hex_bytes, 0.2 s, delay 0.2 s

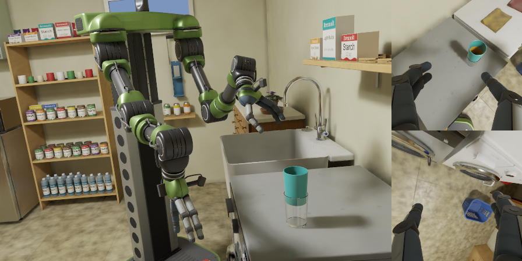R -68 443 744, 14 94 -31, 39 -34 -85, 126, tips 0 -75 146, 12 74 147, -12 74 147. L 223 245 1033, 49 78 -39, -73 12 -68, 94, tips 0 56 146, 12 -55 147, -12 -55 147. Camera 536, -2 23 97, 100 9 0

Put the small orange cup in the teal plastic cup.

done
